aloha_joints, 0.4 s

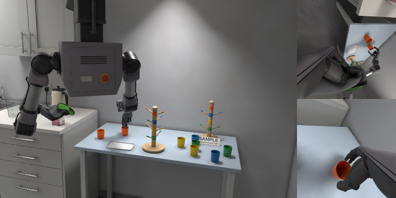R joints 28 11 54 10 -54 1, 595 -384 876, -14 2 -99, 98 -13 -14, 69, tips 15 5 124, 24 89 125, 5 89 125, -11 40 66, -27 37 60. L joints 5 16 107 88 -98 121, 420 105 1091, 2 -96 26, 17 26 95, 2, tips 10 -31 125, 21 -48 125, 5 -48 126, -12 -43 56, -28 -40 51. Torso joints 616. Base. Camera -1342 256 1568, 90 -39 -22, -39 -92 3
[0.086, 0.280, 1.868, 1.528, -1.707, 2.104, 0.02, 0.010, -0.031, 0.125, 0.021, -0.048, 0.125, 0.005, -0.048, 0.126, -0.012, -0.043, 0.056, -0.028, -0.040, 0.051, 0.486, 0.192, 0.945, 0.167, -0.935, 0.022, 0.72, 0.015, 0.005, 0.124, 0.024, 0.089, 0.125, 0.005, 0.089, 0.125, -0.011, 0.040, 0.066, -0.027, 0.037, 0.060, 0.616, 0.000, 0.000, 0.000]

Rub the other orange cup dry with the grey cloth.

[0.087, 0.280, 1.869, 1.527, -1.708, 2.105, 0.00, 0.017, -0.055, 0.117, 0.020, -0.037, 0.120, 0.005, -0.037, 0.120, -0.012, -0.043, 0.056, -0.027, -0.040, 0.051, 0.491, 0.189, 0.911, 0.166, -0.905, 0.018, 0.72, 0.015, 0.005, 0.124, 0.024, 0.089, 0.125, 0.005, 0.089, 0.125, -0.012, 0.041, 0.065, -0.027, 0.038, 0.060, 0.616, 0.000, 0.000, 0.000]
